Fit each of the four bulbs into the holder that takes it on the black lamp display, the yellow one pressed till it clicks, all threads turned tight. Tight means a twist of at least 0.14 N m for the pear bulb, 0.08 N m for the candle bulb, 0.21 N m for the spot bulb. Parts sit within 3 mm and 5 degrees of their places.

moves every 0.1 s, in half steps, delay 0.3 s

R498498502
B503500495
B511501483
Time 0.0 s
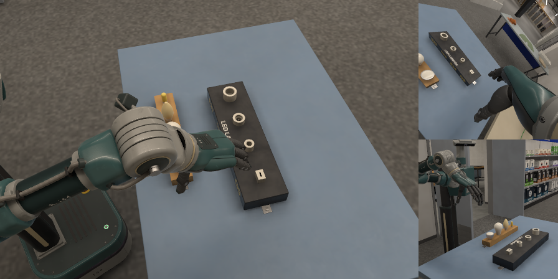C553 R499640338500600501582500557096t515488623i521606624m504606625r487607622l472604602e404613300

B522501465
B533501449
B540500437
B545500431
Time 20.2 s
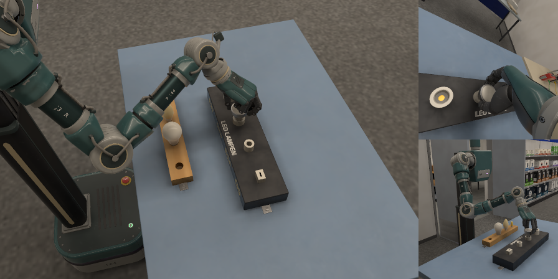C553 R521693421499600501597501474041t516515625i524570625m506573624r490543556l478541551e439671373

R492498503500384500500t494517497i500495499
R492498499500382500500t491514497m501491498
R494498494500382500500t488511497
R501498488502382500500t487507498
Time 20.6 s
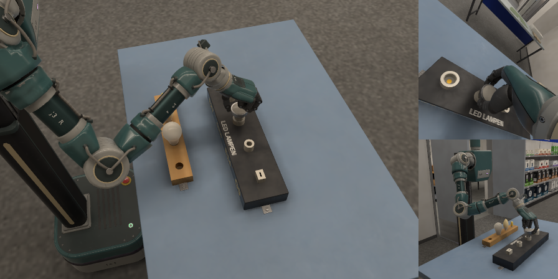C553 R521693421499600501599501516040t520518624i523571625m506574625r490543556l478541551e439668360

R505496486502384498500
R509494487502388498500t492508499i500495500m499492498
R513494487502412498500m499492498
R513494491502442498500t490503500i500495500
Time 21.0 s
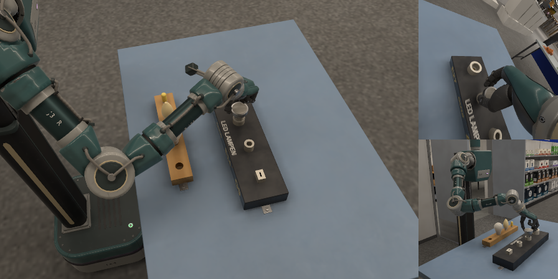C553 R517693423498600499544502590025t525528623i523567624m507571625r490543556l478541551e448657349

R510494495502470498500t487502500i500496500m500490498
Rt486501501i500496500m500490498
R514494497t486501500i500496499m500489497
Rt486502500i499496499m500489497
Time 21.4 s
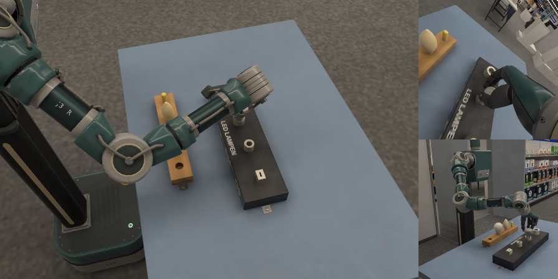C553 R517693421498600500484500599012t531538621i523562624m506569625r490543556l478541551e457650354

Rt490502500m500488497
Rt489494502i500503501m500495498r500499502l500499501
Rt488480504i501517502m500509499r500499504l501498506
Rt487470504i501524501m500517499r500497507l501498505
Rt486467503i500522500m500518499r500498508
Rt484477499m500513499r500499505l500500502
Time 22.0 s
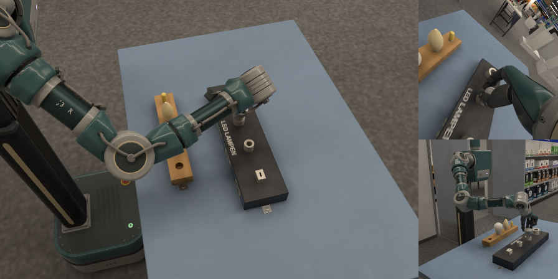C553 R517693421498600501479499598010t532539621i523560624m506568626r490543556l478541551e458650354

Rt492491499m500504500r500500502l500500502
Rt497500500r500500502
Rl500500502
Rt501504500r500500501
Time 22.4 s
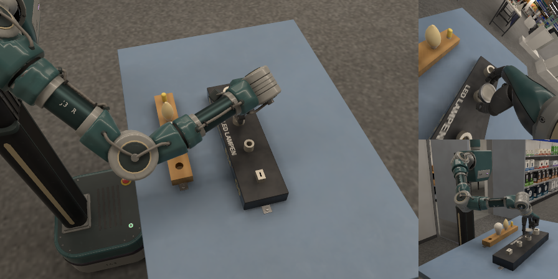C553 R519693420499600501479499598064t518507624i524585625m506586625r490540565l479539556e459649355

hold
Rl501500501
hold
hold
